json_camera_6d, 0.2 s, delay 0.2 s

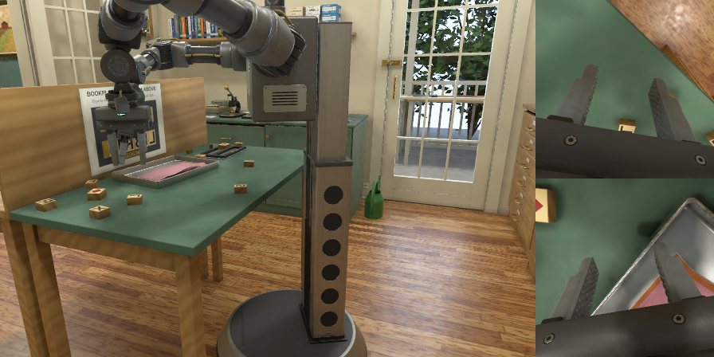R -493 -68 1284, -22 96 20, -33 -26 91, 55. L -321 -44 884, 1 96 28, -99 4 -9, 51. Base. Camera 384, -1 -96 -28
{"right": {"position": [-0.493, -0.068, 1.284], "rotation": [-0.918, -0.129, -0.375, -0.333, -0.262, 0.906], "gripper": 0.055}, "left": {"position": [-0.321, -0.044, 0.884], "rotation": [0.100, 0.278, -0.956, -0.995, 0.038, -0.093], "gripper": 0.051}, "base": [0.000, 0.000, 0.000]}

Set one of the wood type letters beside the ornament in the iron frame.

{"right": {"position": [-0.493, -0.069, 1.287], "rotation": [-0.918, -0.130, -0.374, -0.333, -0.260, 0.906], "gripper": 0.055}, "left": {"position": [-0.322, -0.045, 0.886], "rotation": [0.100, 0.276, -0.956, -0.995, 0.038, -0.093], "gripper": 0.051}, "base": [0.000, 0.000, 0.058]}
